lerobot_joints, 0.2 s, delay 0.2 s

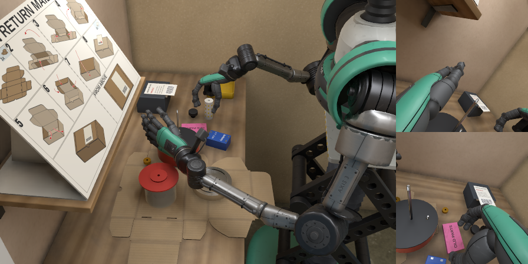R joints 7 22 -25 128 0 -89 60, 435 -129 126, 10 23 -97, 92 -39 1, 50, tips 15 14 124, 24 79 126, 6 79 125, -10 40 66, -21 39 60. L joints 11 27 -27 95 119 -26 -19, 496 19 156, 5 -98 -18, -97 0 -24, 24, tips 60 -101 76, 26 -135 106, 5 -146 110, -17 -138 104, -40 -117 91. Torso joints 319. Base. Camera 238 883 839, 17 -76 -62, -98 -22 0
{"right_j1.pos": 7.4, "right_j2.pos": 22.4, "right_j3.pos": -24.8, "right_j4.pos": 128.4, "right_j5.pos": -0.4, "right_j6.pos": -89.2, "right_j7.pos": 59.6, "right_grip.pos": 52, "right_thumb_x.pos": 15.2, "right_thumb_y.pos": 14.0, "right_thumb_z.pos": 124.5, "right_index_x.pos": 23.6, "right_index_y.pos": 79.2, "right_index_z.pos": 125.6, "right_middle_x.pos": 6.4, "right_middle_y.pos": 79.3, "right_middle_z.pos": 125.2, "right_ring_x.pos": -9.8, "right_ring_y.pos": 40.3, "right_ring_z.pos": 65.8, "right_little_x.pos": -21.1, "right_little_y.pos": 38.7, "right_little_z.pos": 59.7, "left_j1.pos": 10.9, "left_j2.pos": 27.2, "left_j3.pos": -26.7, "left_j4.pos": 94.6, "left_j5.pos": 119.4, "left_j6.pos": -25.8, "left_j7.pos": -19.3, "left_grip.pos": 25, "left_thumb_x.pos": 59.6, "left_thumb_y.pos": -100.7, "left_thumb_z.pos": 76.3, "left_index_x.pos": 26.1, "left_index_y.pos": -134.6, "left_index_z.pos": 105.6, "left_middle_x.pos": 4.6, "left_middle_y.pos": -145.7, "left_middle_z.pos": 109.7, "left_ring_x.pos": -17.0, "left_ring_y.pos": -138.0, "left_ring_z.pos": 104.5, "left_little_x.pos": -40.2, "left_little_y.pos": -117.3, "left_little_z.pos": 91.0, "t1.pos": 319.4, "forward.pos": 0.0, "left.pos": 0.0, "turn_left.pos": 0.0}

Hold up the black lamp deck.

{"right_j1.pos": 7.4, "right_j2.pos": 22.4, "right_j3.pos": -24.8, "right_j4.pos": 128.4, "right_j5.pos": -0.4, "right_j6.pos": -89.2, "right_j7.pos": 59.6, "right_grip.pos": 53, "right_thumb_x.pos": 14.6, "right_thumb_y.pos": 13.7, "right_thumb_z.pos": 124.3, "right_index_x.pos": 23.6, "right_index_y.pos": 79.3, "right_index_z.pos": 125.6, "right_middle_x.pos": 6.4, "right_middle_y.pos": 79.4, "right_middle_z.pos": 125.2, "right_ring_x.pos": -9.8, "right_ring_y.pos": 40.3, "right_ring_z.pos": 65.4, "right_little_x.pos": -20.8, "right_little_y.pos": 38.7, "right_little_z.pos": 59.7, "left_j1.pos": 10.8, "left_j2.pos": 27.2, "left_j3.pos": -26.6, "left_j4.pos": 94.7, "left_j5.pos": 119.4, "left_j6.pos": -25.8, "left_j7.pos": -19.4, "left_grip.pos": 0, "left_thumb_x.pos": 36.0, "left_thumb_y.pos": -67.0, "left_thumb_z.pos": 101.6, "left_index_x.pos": 20.4, "left_index_y.pos": -41.7, "left_index_z.pos": 66.7, "left_middle_x.pos": 5.5, "left_middle_y.pos": -40.0, "left_middle_z.pos": 65.4, "left_ring_x.pos": -9.5, "left_ring_y.pos": -36.1, "left_ring_z.pos": 64.0, "left_little_x.pos": -22.7, "left_little_y.pos": -35.8, "left_little_z.pos": 61.6, "t1.pos": 319.4, "forward.pos": 0.0, "left.pos": 0.0, "turn_left.pos": 0.0}
